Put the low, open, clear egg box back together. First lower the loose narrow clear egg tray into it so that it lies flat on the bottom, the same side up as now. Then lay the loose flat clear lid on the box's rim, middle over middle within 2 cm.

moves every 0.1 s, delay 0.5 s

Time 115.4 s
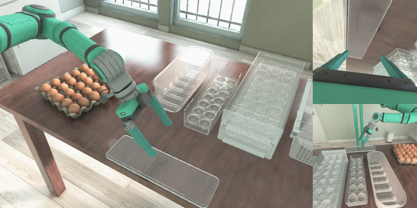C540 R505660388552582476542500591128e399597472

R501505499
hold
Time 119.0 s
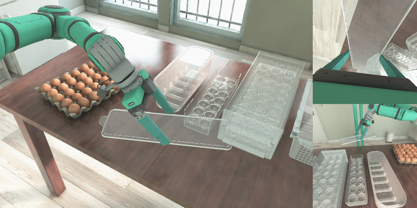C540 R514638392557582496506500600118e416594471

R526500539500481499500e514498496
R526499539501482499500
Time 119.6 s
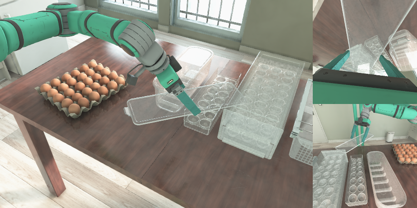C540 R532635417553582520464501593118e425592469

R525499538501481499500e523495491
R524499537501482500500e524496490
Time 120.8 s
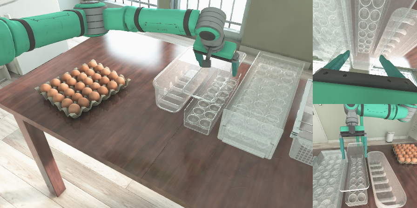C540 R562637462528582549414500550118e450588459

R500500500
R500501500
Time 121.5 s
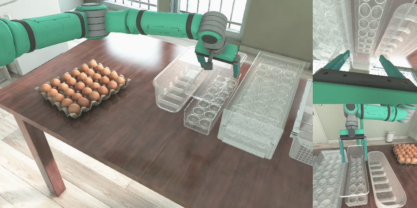C540 R563640463529582549414500551118e450589458

R499525499e498513497
R500519500e499509498
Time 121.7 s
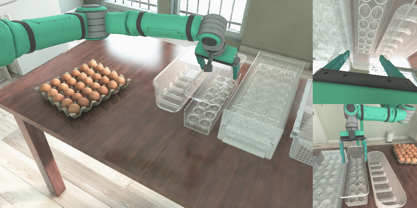C540 R563644464529582549414500551118e450592458

R500514500
R500509500
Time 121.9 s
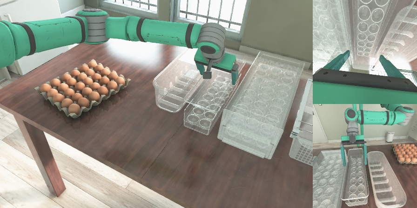C540 R563651463529582550414499551118e450595457

R500506500
R500503500
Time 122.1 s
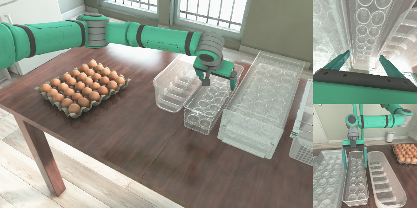C540 R563657463529582549414500551118e450598456

hold
hold
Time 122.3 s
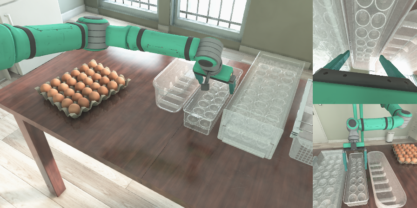C540 R563661463529582549414500551118e449600456

R499500500500500500510
hold
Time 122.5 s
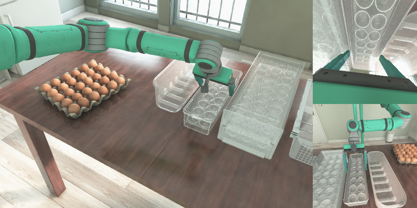C540 R563662463529582549414500551118e449601456

R500500500
hold
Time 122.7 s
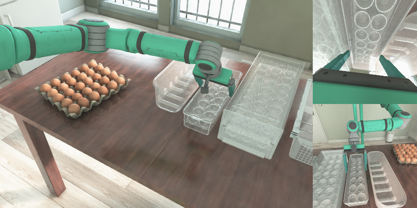C540 R563662463529582549414500551118e449601456

hold
hold
R500498500
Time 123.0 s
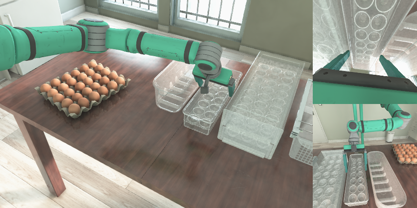C540 R563662463529582549414500551118e449601456

R498491497
R496482494
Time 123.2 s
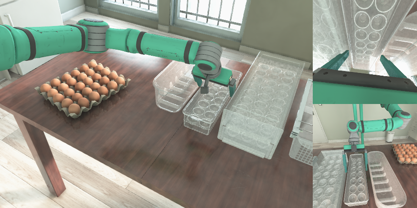C540 R563662463529582549414500551128e449601456

R493472489e499487505
R490466484e499484506
R488465481e499485505
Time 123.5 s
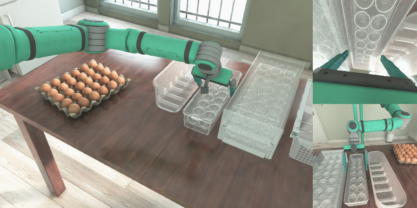C540 R563662463529582549414500551128e449601456

R489468481e501486504
R490472483e502487502
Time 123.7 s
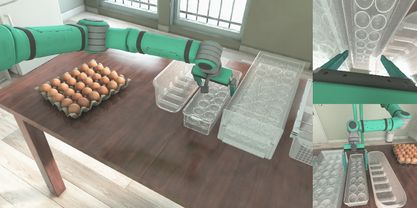C540 R562660462529582549414500551128e449600456

R492476485e502489501
R493480488e502491501
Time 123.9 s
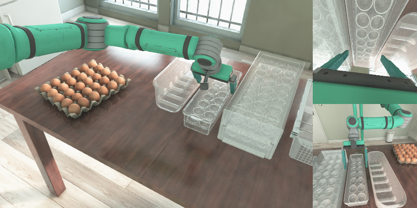C540 R561653459529582549414500551128e449596458

R495485491
R496490494
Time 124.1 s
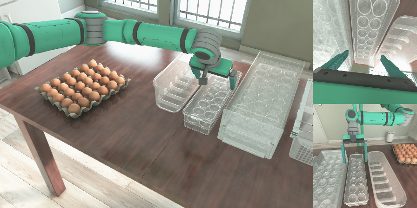C540 R558645455529582549414500551128e448593459

R498493496
R499496498
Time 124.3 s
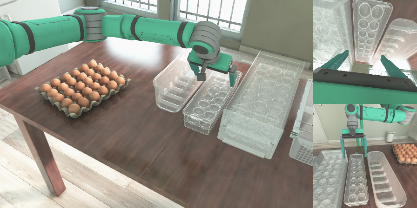C540 R556639452529582549414500551128e449591459

hold
hold
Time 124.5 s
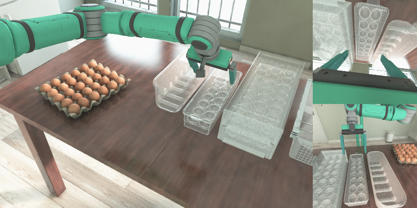C540 R555636449529582549414500551128e449590459

hold
hold
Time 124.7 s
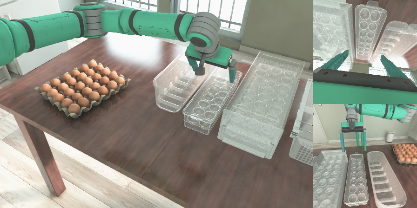C540 R554634448529582549414500551128e449589459

hold
hold
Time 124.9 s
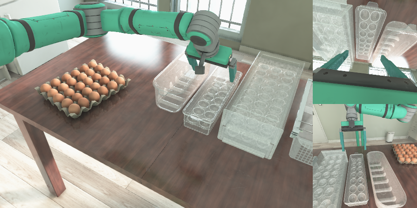C540 R554633447529582549414500551128e449588459

hold
hold
